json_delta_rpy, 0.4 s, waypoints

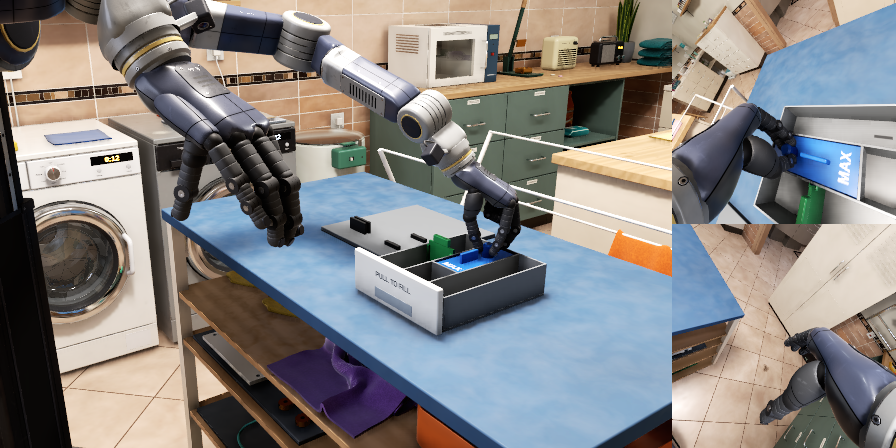R 376 -333 276, 0 0 -100, 94 -34 0, 96, tips 15 -12 123, 21 106 124, 4 106 125, -13 107 122, -28 104 102. L 668 160 71, 1 0 -100, -99 17 -1, 10, tips 15 -31 125, 26 -54 126, 7 -58 125, -10 -43 56, -22 -42 51. Base. Camera 528 -888 463, -10 94 -32, 99 10 -1

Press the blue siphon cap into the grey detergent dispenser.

{"right": {"position": {"x": 0.1, "y": 0.3, "z": -0.3}}, "left": {"position": {"x": -0.9, "y": 0.9, "z": -12.0}, "rotation": {"roll": 0.1, "pitch": 0.2, "yaw": 0.0}, "grip": 0.00, "thumb": {"thumb_x": 3.0, "thumb_y": -20.0, "thumb_z": -6.0}, "index": {"index_x": -4.0, "index_y": 11.1, "index_z": -4.0}, "middle": {"middle_x": -1.0, "middle_y": 8.1, "middle_z": -3.1}, "ring": {"ring_x": -0.2, "ring_y": -0.3, "ring_z": -0.2}, "little": {"little_x": 0.4, "little_y": 0.0, "little_z": 0.0}}, "base": {"forward": 0.0, "left": 0.1, "turn_left": 0.0}}
